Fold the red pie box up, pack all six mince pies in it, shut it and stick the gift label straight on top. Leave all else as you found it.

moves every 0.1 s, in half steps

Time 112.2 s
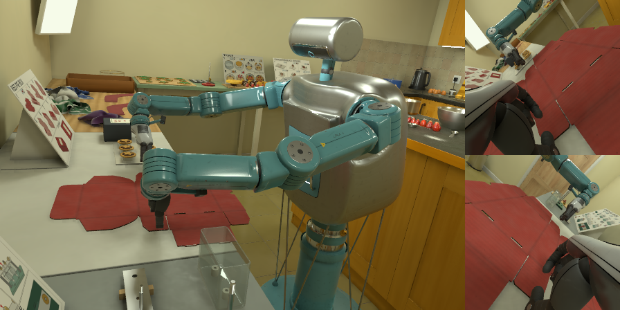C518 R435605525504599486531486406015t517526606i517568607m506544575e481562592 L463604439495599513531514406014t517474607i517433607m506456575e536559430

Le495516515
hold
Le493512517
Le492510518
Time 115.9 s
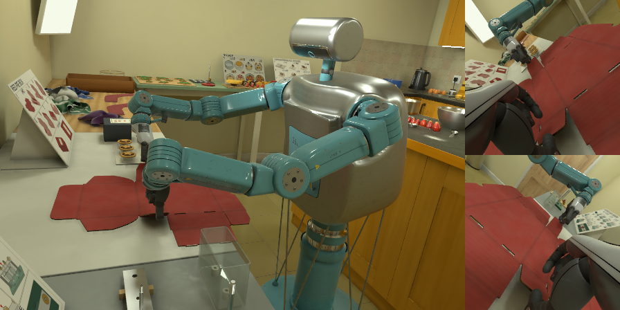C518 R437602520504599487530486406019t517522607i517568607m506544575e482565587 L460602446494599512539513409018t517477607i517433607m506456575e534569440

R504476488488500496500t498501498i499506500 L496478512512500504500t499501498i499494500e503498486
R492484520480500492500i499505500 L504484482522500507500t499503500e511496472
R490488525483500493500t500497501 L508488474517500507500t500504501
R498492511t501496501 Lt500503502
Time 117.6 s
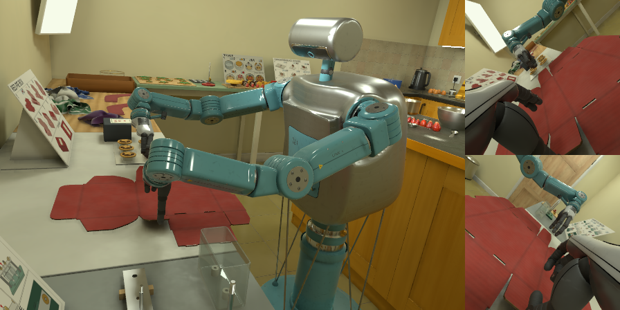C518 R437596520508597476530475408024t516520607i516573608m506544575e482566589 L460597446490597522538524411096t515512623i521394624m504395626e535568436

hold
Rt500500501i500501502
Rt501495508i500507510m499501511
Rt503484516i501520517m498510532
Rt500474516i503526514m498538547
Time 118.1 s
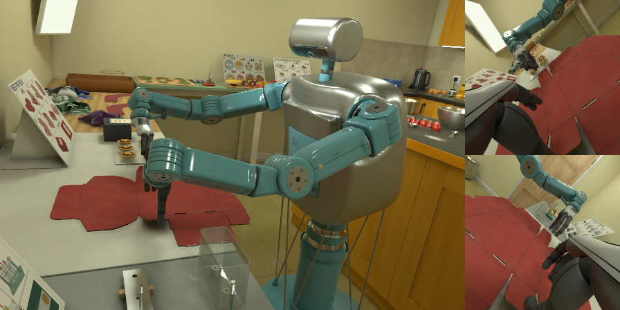C518 R437597520508597476530475408041t518511619i516588622m505546596e482566589 L460597446490597522538524411096t515512623i521394624m504394625e535568436

Rt499474509i504521507m499559539
Ri504510501m500546520
Rt498492498i503505499m500528502
Rt498496499m500513499
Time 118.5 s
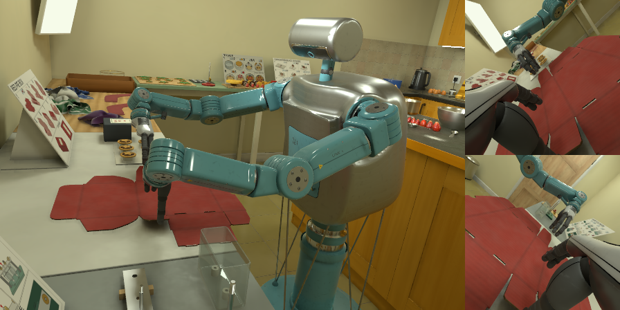C518 R437597520508597476530475408096t516490624i521602625m504600625e482566589 L460597446490597522538524411096t515512623i521394624m504394625e535568436

Rt499498499
hold
Rm500501500
hold
R499502503497500499500t500507502i500498500m500495500 L509502514495502498500t500491501i500505501m500505500
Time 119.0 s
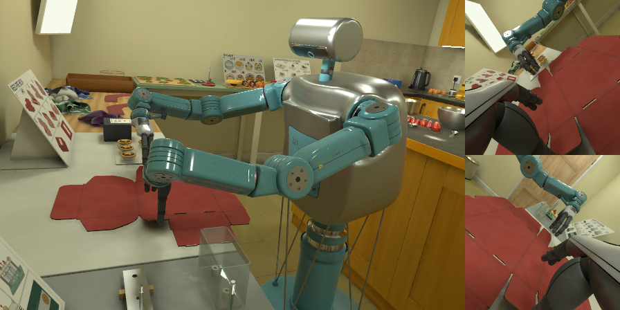C518 R437597520508597476530475408096t515488623i521601626m504606625e482566589 L460597446490597522538524411096t515512623i521394624m504394625e535568436

R498504505493500498500i500498500 L528504543481506494500t500485501i500510501m500511500e521536494
R498506507490500497500m500494500 L542508570471510489500t500492501i500512501m500512500e528542490
R499504509488500496500m500496500 L549512582470512488500t500494500i500505500m500510500e523530492
R499506509488500496500m500497500 L544516586477510489500t500497500i500505500m500505500e514526503
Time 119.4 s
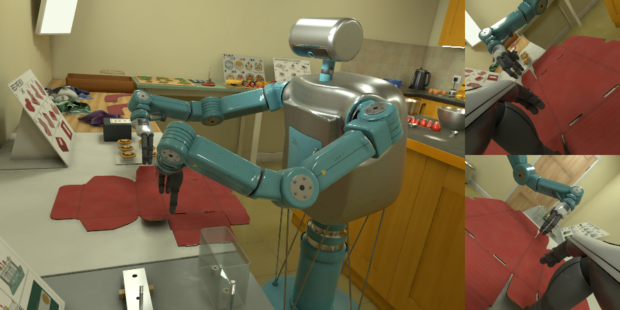C518 R437597521510595470529469410088t515495625i521595627m504600625e483567590 L468598457497600505533506406081t515501624i521406625m504406625e540575435

R497506510488500496500i500504498 L533516592t500494500i500501500m500499500e510526511
R498504507490500497500t500505501m500498500 L527520597497502497500t500486501i500508501m500502500e509526514
R499502503t500500499i500507498m500499500 L521522599t500498500i500501500m500501500e505522513
Ri500504498 L517530583e505518509
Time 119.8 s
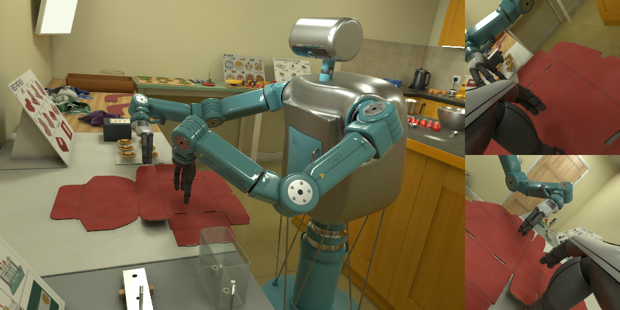C518 R437598522512593464529462412085t515497625i521596627m504598625e483569590 L474602477499600499531499405067t515491625i521411626m504408625e542580438

Rt500498499 L510546545t500507500i500496500m500499500e511520507
R501510496i500502499 L503548514t500507500i500496500m500497500e514518503
R504530488 L501528502t500506500i500496500
R505538479 Lm500495501
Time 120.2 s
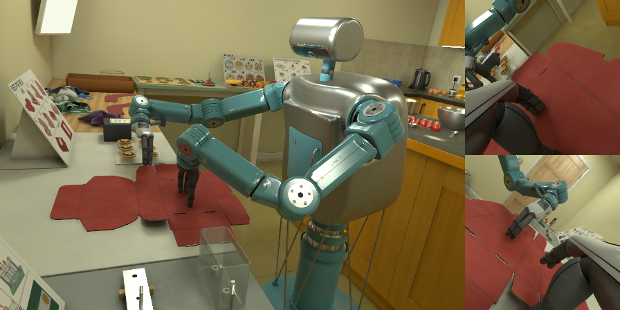C518 R437600521511593464529462412086t515495624i521595627m504598625e484570589 L475608484498600500531501405076t515499625i521407626m504409625e543583438

R507524472497500499500i501506498 Lt500504499i500497499
R509504467495500498500 Li500497499m500493500
R509492467495500498500 Lt500504500m500492501
R510480464 Li501500500
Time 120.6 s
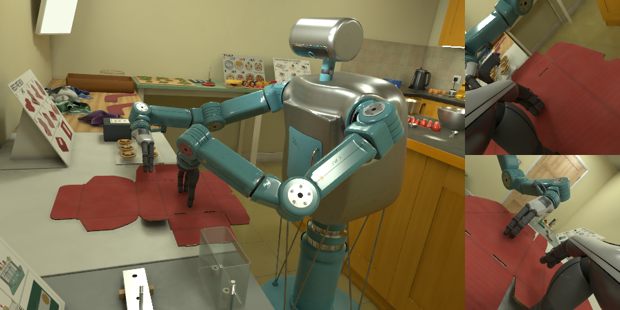C518 R439603515513592462528460413087t515495624i521596627m504598625e484572586 L475608484498600500531501405079t515500624i521404625m504409624e543583438

R513458455 Lt501504500i500501500m500491501
R519450440t500503501 Lm500490501
R521460429 Lm500489501
R521484424i500504498 Lm500489501
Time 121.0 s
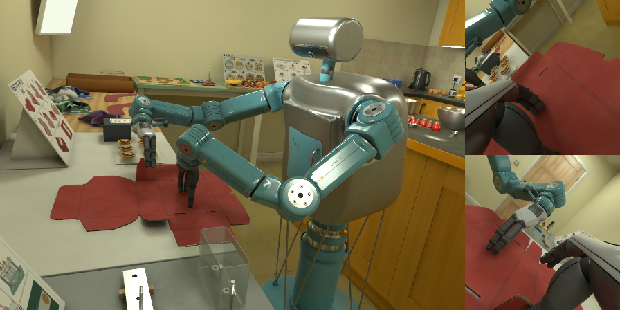C518 R443595505513591462528460413088t515494624i521596627m504598625e483570581 L475608484498600500531501405081t515502625i521405625m504408624e543583438

R521514424498500501500t500503501i500504498e504500458 Lm500488501
R519538436i500504498e508508463
R514548457i500504498 Lm500488501
R506546476 Lm499488501
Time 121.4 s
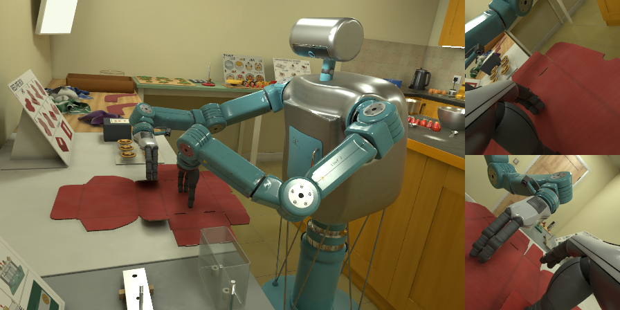C518 R447598491513591461529459413087t515495625i521596627m504598625e485571573 L475608483498600501531501405082t515503624i521405625m504406625e543583438

R501526491t499502500 Lm499488501
R498496501502500499500
R496456508506500500500 Lm500488501
R500424523507500502500t500504500i500503498m500495500 Lt500499500m500488501
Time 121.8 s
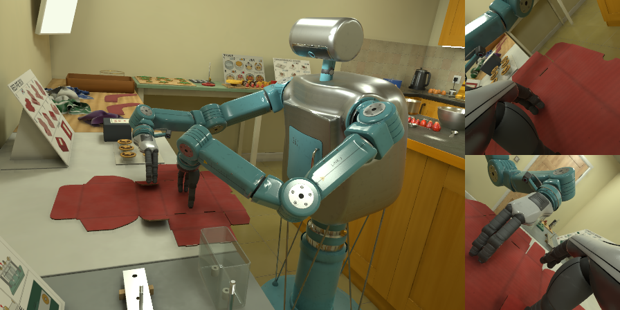C518 R448598489512592464529462412085t515497625i521596627m504598625e484570573 L475608483498600501531502405084t516504624i521405625m504405625e544583438

R514430550505500502500t500508499i500497498m500489500
R518458555503500501500t501509499i500496498m500495500
R512482532t500504500m500495500
Rt500501500i500498499m500499500 Lt499498500
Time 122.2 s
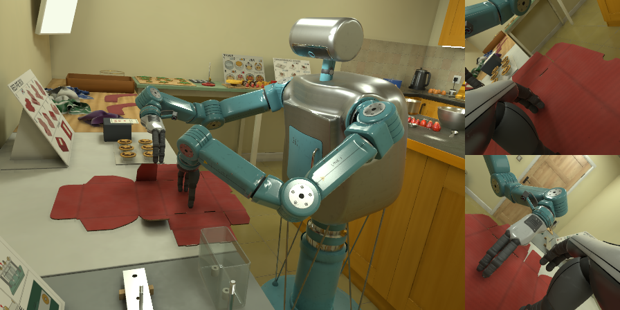C518 R450587498510594466529465411072t515505624i521592626m504590625e483569583 L475608484498600501531502405086t516504624i521405625m504402626e544583438

Rt500508501i500499501m500495500
R496502501t500511500i500498501m500495500 Lt499498500m500492499
Rt500511500i500498501m500495500 Lt500494501i500503501m500499500
Rt500508499i500496500 Lt500489501i500506501m500502500
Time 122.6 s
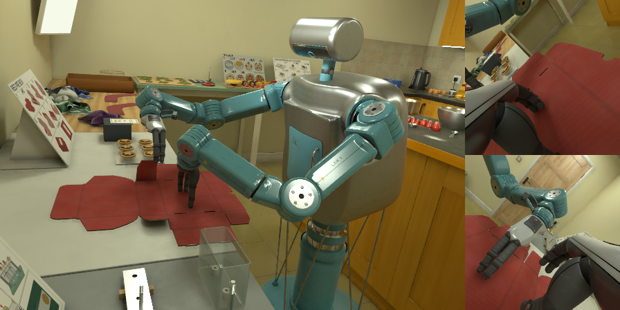C518 R450587498511593466529465411059t515514625i521590626m504585625e483569583 L475608483498600501531502405086t515503624i521405625m504399625e544583438

Rt500493500i500497499m500502500 Lm500504500
R496502499 Lt500490501
Lt500493501i500502500
Lt500495501
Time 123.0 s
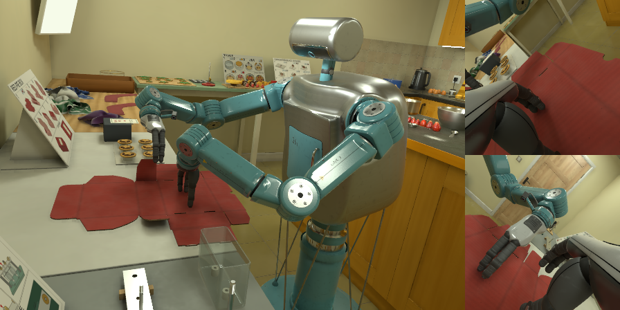C518 R450587498511593466529464411064t515508625i521587625m504587625e483569583 L475608484498600500531501405082t515501624i521407626m504401625e543583438

R498502501 Lt500497501i500500501m500502501
Rt500499500 Lt500498500i500499500
R499502504 Lm500501501
R516504532 Lt500495500i500501500m500502500
R533506569499500498500 Lt500493501i500503500m500503500
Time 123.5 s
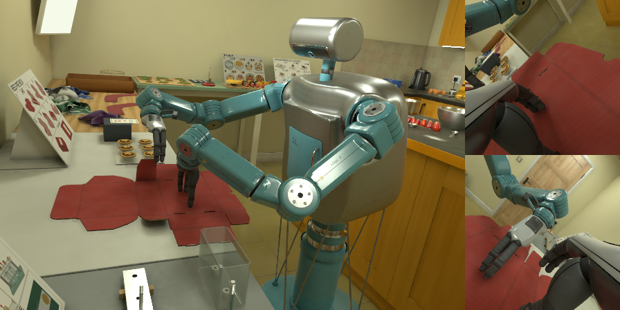C518 R451587501511593466529465411066t515507625i521587625m504587625e484570586 L475608484498600501531501405082t515501624i521407626m504400625e543583438

R545508590497500499500e527528603 Lt500495501i500501500
R548510591497498499500e532522605 Lt500496501m500502501
R553516587497498497500 Lt500497500i500499500
R557522581494498496500 Lt500498500
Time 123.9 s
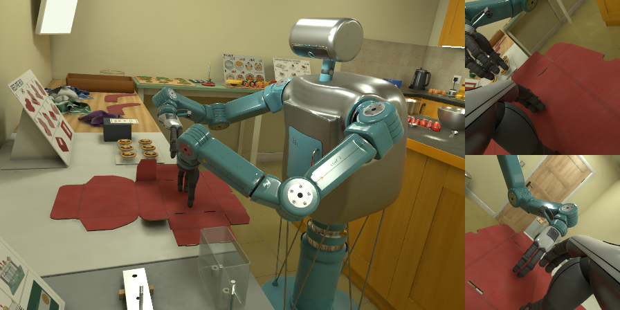C518 R462589520511593464529463412066t515507625i521587625m504587625e490576607 L475608484499600500531501405082t515501625i521407626m504401625e543583438

R563530573492500496500 Lt500499500
R568538565492500496500 Li500499500
R572544559492498495500 Lm500501500
R571548555490498495500 Li500498500
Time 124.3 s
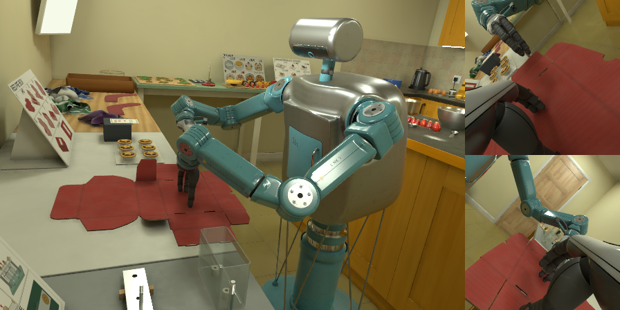C518 R476597534513590459528457414066t515507625i521587625m504587625e504580626 L475608484498600501531501405082t515501624i521407626m504401625e543583438

R559562538488500496500
R543572518490500495500e551516528
R528550490e520516503 Lt500500501
R517516466504498501500
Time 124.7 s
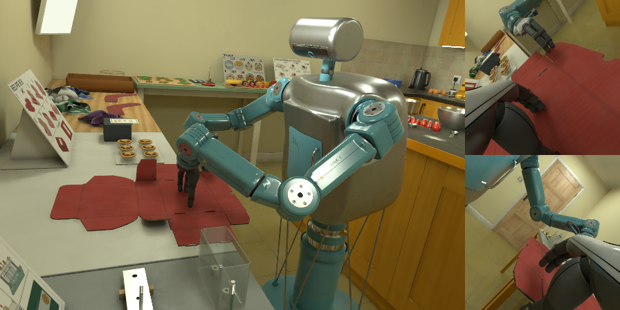C518 R486608538515587453527450417066t515507625i521587625m504587625e514582634 L475608484499600500531501405082t515501624i521407626m504401625e543583438

R512488462510498503500
R506472470510500503500 Lt500497500i501500500m500502501
R509452467509500501500 Lt500492500i500503500m500504501
R515438452507500502500 L501520496499500498500t501485500i500507501m500506501
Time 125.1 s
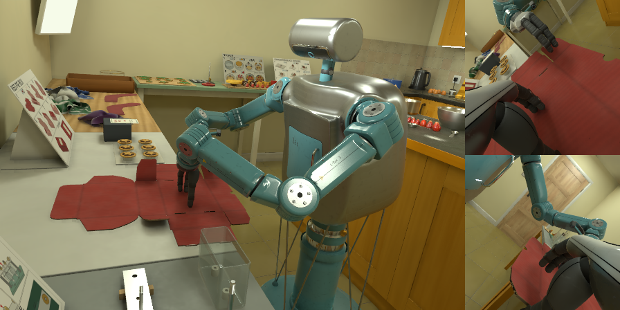C518 R488603532514590459528457414070t515502624i521587625m504587625e509581630 L475608484499600500531501405081t515501625i521408626m504401625e543583438

R520444433504500501500t500506500 Lt501483501i500508501
R521462424 Lt501487501i500506501m500505501
R523492422500500500500t500504500 Lt500493500i500503500m500503500
R523520423 Lt500497500i500501500m500501500
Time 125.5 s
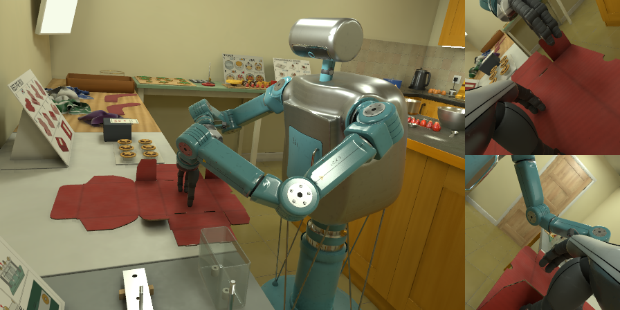C518 R493595519513591461529459413067t515505624i521587625m504587625e501583618 L475608484499600500531501405076t515497625i521410626m504403625e543583438

R517542441t500503500 Lt500499500i500499500
R509550461 Lt500500501i500498500
R506536481 Lt500501500
R502512493 Li500497500m500500501
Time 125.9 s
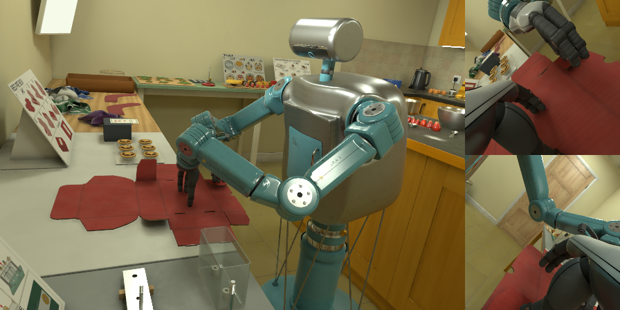C518 R496603508513591461529459413065t515507624i521587625m504587625e501589611 L475608484499600500531500405076t515497625i521410626m504403625e543583438

R497480503503500501500t500501501 Lt500502499
R495448508507500502500t501501501
R494428513510500503500 Lt500503500i500497499
R496428512507500502500t500499500 L501520496m500499500
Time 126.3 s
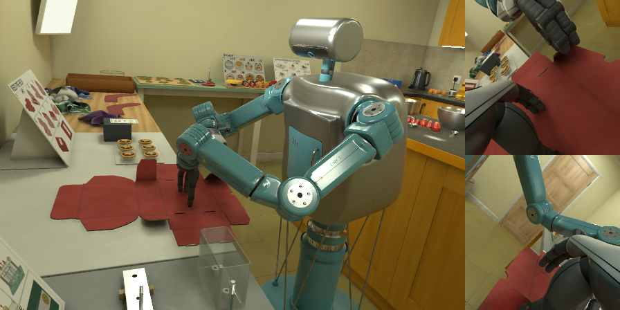C518 R496594509511593465529463412064t515508625i521587625m504587625e497584611 L475608484499600501531501405078t515498624i521407626m504404625e543583438

R496454508504500501500
R496482501t500498499 Li500499500
R497498499
R497502499500500500500t500499500
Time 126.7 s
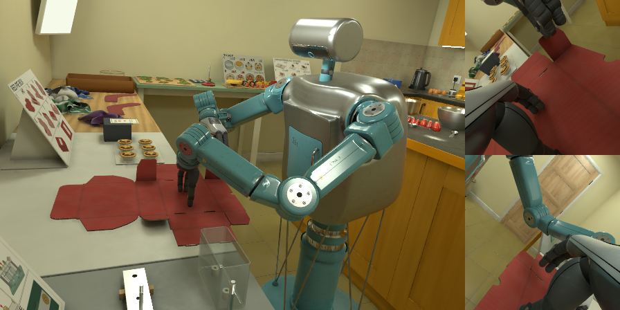C518 R496588511511594467529465411065t515507624i521587625m504587625e494581610 L475608484499600500531500405079t515498625i521406625m504404625e543583438

hold
hold
hold
hold
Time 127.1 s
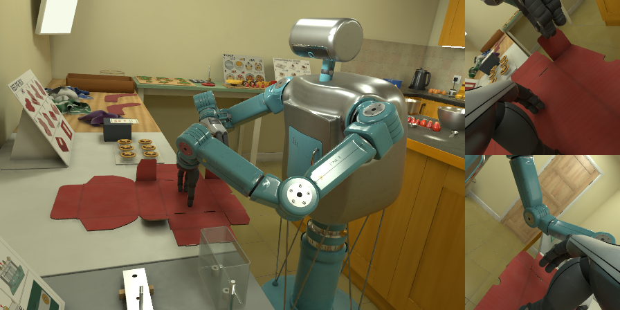C518 R496588511511594467529465411066t515506625i521587625m504587625e495581610 L475608484499600500531500405079t515498625i521406625m504404625e543583438

hold
R480498490514500503500t500504500i500495500m500495500 L514490469
R460496483529500509500 L531464444502500499500t500500499i500502500m500504501
R455492476536500512500t500504500i500495500m500495500 L552458432514500503500t500498499i500505500
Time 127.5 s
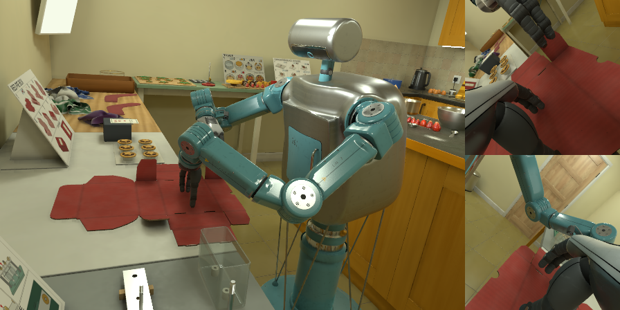C518 R491588509508597476530475408060t515508625i521584625m504584625e490578605 L478604479499600500531500405080t515500625i521406625m504403625e545583434

R458496477535500513500t500504500i500497500m500497500 L572474434524500506500t500497500
R457506469528500513500t500499500i500499500m499500500 L580490433529500509500t500495500i500505500m500505500
R456522454519500512500t500508500i500494500m500497500 L580494433531500510500t500496500m500505500
R459540440509502514500t500501500i500499500m500499500 L581498436533502509500
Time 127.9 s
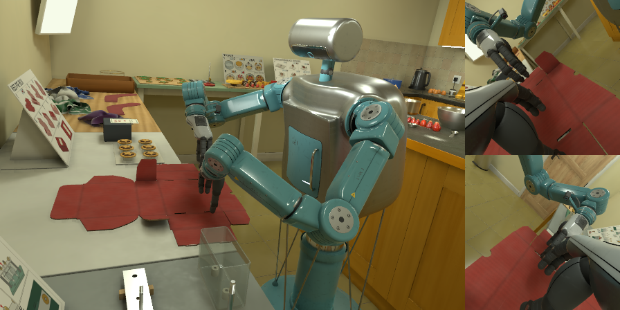C518 R482589503499600497532497405055t515511625i521581625m504581625e484570590 L494601466493598519531521407069t515495624i521412625m504410626e564589423

R464554430501502515500 L582500445533502509500t500486500i500509500m500504499
R472564436498500511500m500501500 L582508462533500509500t499500500i500501500m500501500
R480570450497500510500t500498500i500503500m500502500 L575514477531500508500t500502500
R488574472498500507500t500498500i500503500m500503500 L547512489519500506500
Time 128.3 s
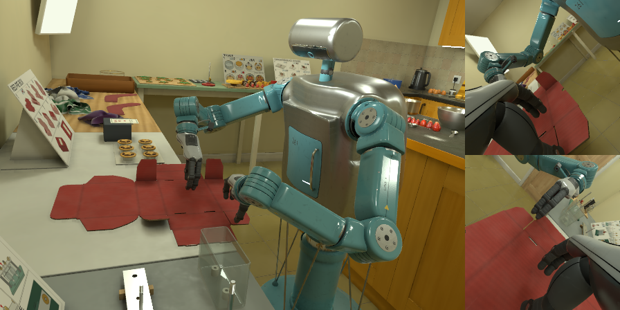C518 R475602490492600498531501405054t515512625i521580625m504581625e485573579 L510601458486590541528544415062t515491625i521415626m504413625e586595419

R496570489499500504500 L516510498
R499546498 L498528507504502501500
Ri500503501 L494548513506502500500
L488538526502500499500
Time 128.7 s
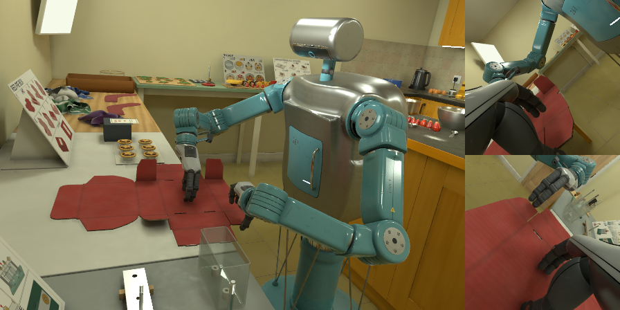C518 R475608488489599496531500405057t515510624i520580625m504583625e487576579 L512607459484587546527549417066t515494624i521413625m504412626e589598422

Ri501504501 L484510538495500498500
Ri501505501 L486486537492500496500
Ri501506501 L489470528490500497500
L487452535490500497500
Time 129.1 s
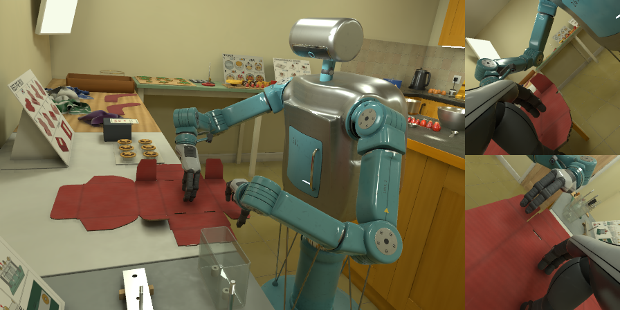C518 R475608488490599496531499405057t515510624i521580625m504583625e487576579 L510605466486590542528544415070t515497624i521413625m504412626e586598423

Ri501507501 L482438549492500496500t500496501
Ri501508500 L477446566t500494501
L473466573
Rt500499500i501508500 L472496576t500496500
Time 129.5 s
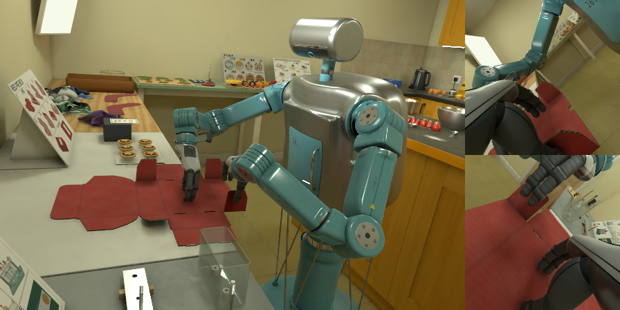C518 R475608488490599496531499405056t515511624i521581625m504583625e487576579 L506595479488592538528540413067t515495625i521413625m504412626e575596425

Ri501508501 L473524573t500496500
Ri501509501 L479544554
L487550535
L493534515
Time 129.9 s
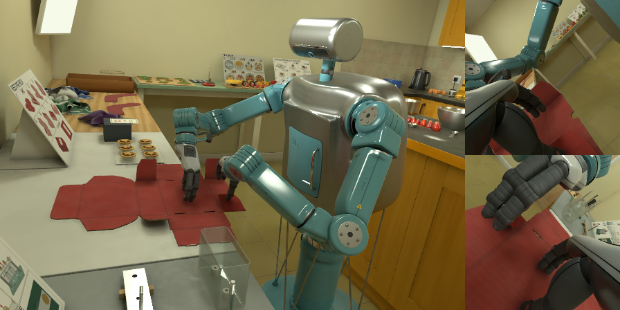C518 R475608488490599496531499405056t515511624i521581625m504583625e487576579 L502602491488591539528541413064t515492625i521413625m504412626e572600431

Rt500498500i501510500 L497508503498500501500e502506510
L499466492496500499500t499499500
Ri501511500 L498430482492500496500t500497500i500502500m500503500
L488426460492500496500t500496500i500505500m500508500
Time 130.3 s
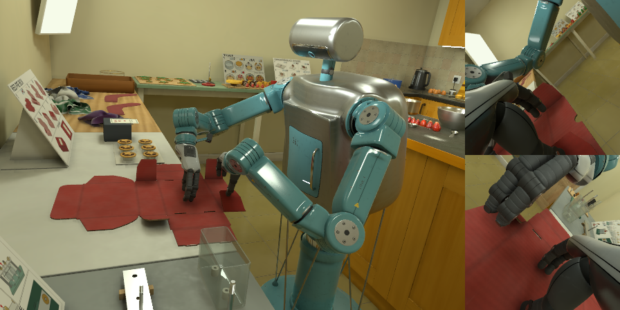C518 R475608488490599496531499405056t515511624i521582625m504583625e487576579 L502598491488592536528538412064t515491625i521413625m504412626e568597430

Rt499497500i500511500 L476446439495500498500m500505500
L462474420t500496500i500505500m500505500
Ri500512500 L457496418503500501500t500496500i500505500m500505500
L469504445
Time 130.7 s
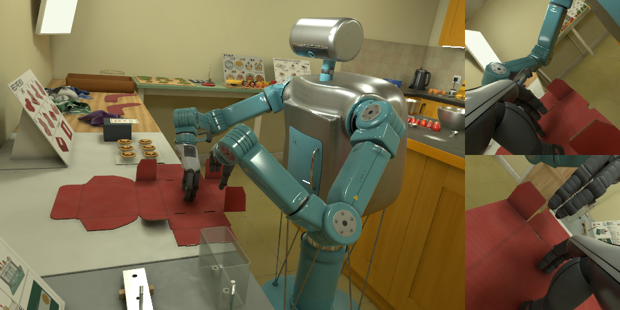C518 R475608488490599496531499405056t515511624i521582625m504583625e487576579 L496588475489593534529536411052t515487625i521420625m504420626e563590425

Rt500496500 Lm500502500
Ri501513499 L496502495t501487498i500509499m500504499
Lt500498500i500502500m500501500
Ri501513499 Lt500501500i501499500
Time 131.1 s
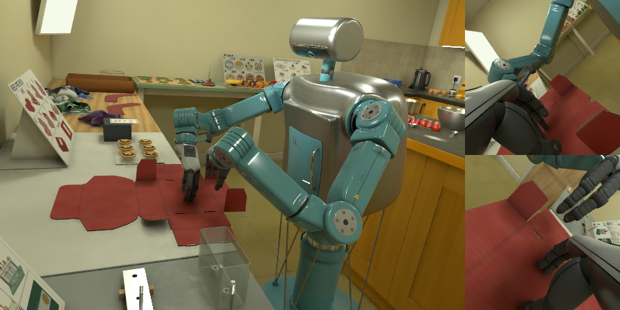C518 R475608488490599496531499405058t515511624i521585625m504583625e487576579 L494589473488593534529536411038t516478624i521427625m504424625e563590424

Rt500496501i501511500 Lm500498500
Ri501508500 Lm500499500
L496504499
Rt500496500i501505500 L494504500
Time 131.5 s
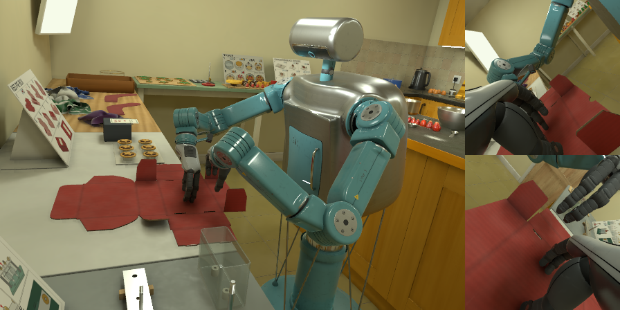C518 R475608488489599496531500405060t515511625i521588625m504583625e487576579 L494589472488593534529536411046t515484624i522423625m504423625e563590424

Rt500502500i500500501m500499500
Rt500508500i500494501m500497500
Rt501514498i500490500m500495499
Rt501515499
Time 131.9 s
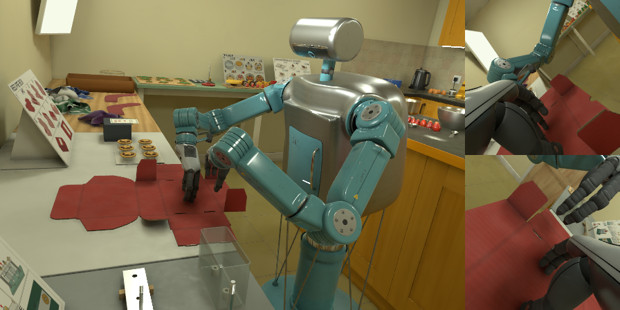C518 R475608488490599496531499405059t515511625i521588626m504581625e487576579 L494589473488593534529536411046t515484624i522422625m504423625e563590425

Rt501514499 L488504479
Rt501506500m500501501 L469506443
Rt501502500i500492500m500502501 L452508420502498499500
Rt501500500i500493500m500503501 L442514417503498501500
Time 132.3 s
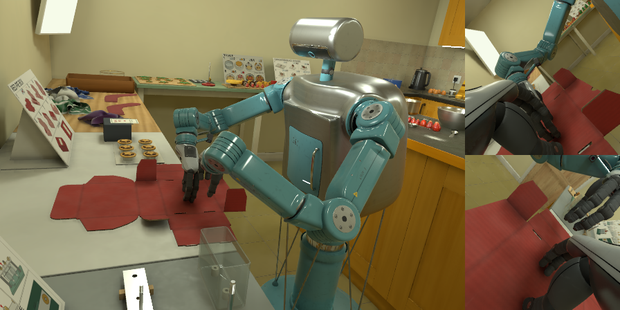C518 R475608488489599496531500405052t514516624i521587625m504580625e487576579 L489590463488593535529537412047t515484624i522422625m504423625e560586423

Rt501499500i500494500 L436520423503494501500
Rt501498500i500495500m500502500 L429528432500490500500
L423532441498486501500
Rt501497501i500496501 L420534444498486501500
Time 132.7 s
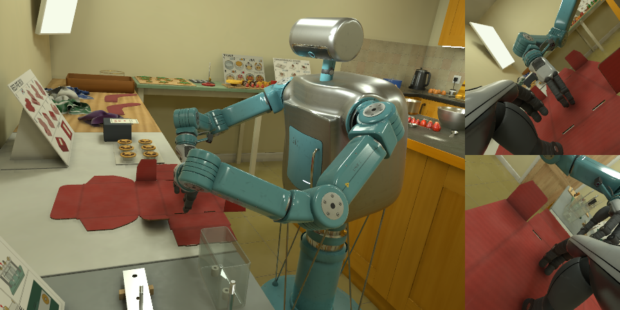C518 R475608488489599496531499405054t514515624i521586625m504582625e487576579 L477594450486592536533538414047t515484624i522422625m504423625e552579424

Rm500501500 L425542453498488501500
L437556472498490501500
Ri500497500 L454554497498492501500
L473530518501496502500
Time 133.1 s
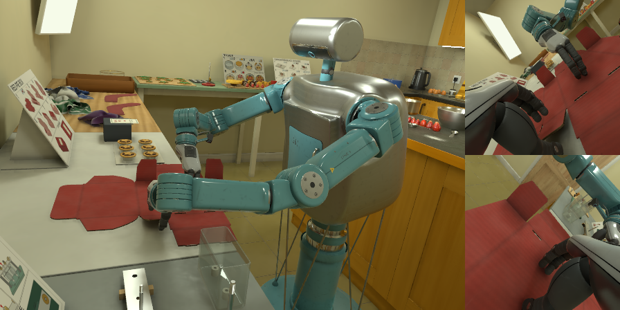C518 R475608488489599496532499405054t514515624i521586625m504583625e487576579 L462604442483592535540539417047t515484624i522422625m504423625e541571429

Rt501496500 L483508530
L486498531503498501500
L486482537503500501500
L483458547
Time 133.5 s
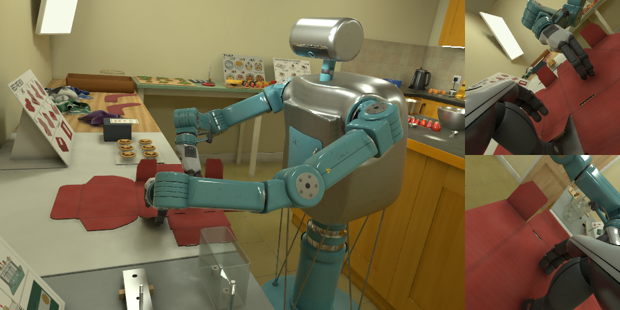C518 R475608488489599496532499405055t514515624i521586625m504583625e487576578 L459603449482591536540540418047t515484624i522422625m504423625e541573432

L479450559
L475464571t500499500
L472490576
L473520573
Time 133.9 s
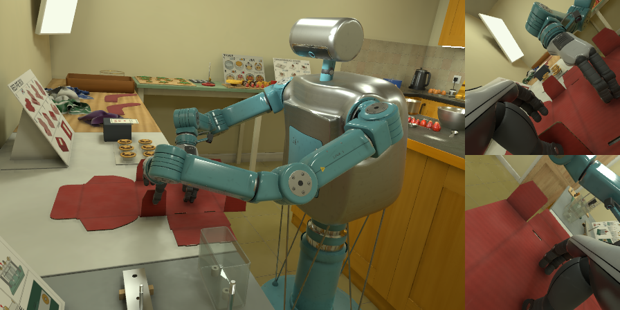C518 R475608488489599496532499405055t514515624i521586625m504583625e487576578 L455595461482592536540540418048t515485625i522422625m504423625e538573436

L478542561t500497500
L485552542
L491544522t500497500
L495524508
